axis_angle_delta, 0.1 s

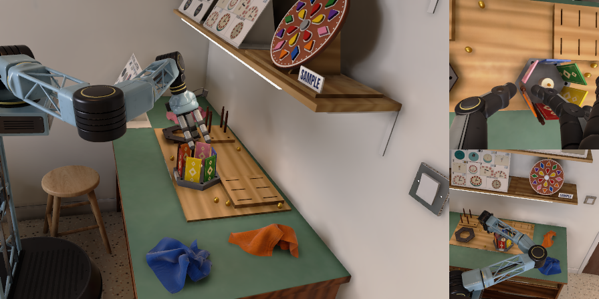R 668 -37 160, 36 -8 -93, 0 -100 8, 24, tips 0 -25 176, 30 120 161, 0 22 178, -30 116 164. Base. Camera 356 -1284 748, 30 84 -45, 95 -28 12

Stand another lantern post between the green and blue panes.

position: 0.1 0.3 4.3; rotation: 0.07 0.13 -0.99 3.5; gripper: 2.3; thumb: 0.0 0.0 0.0; index: 0.0 0.5 -0.4; middle: 0.0 0.0 0.0; ring: 0.0 0.5 -0.4
base: 0.0 0.0 0.0
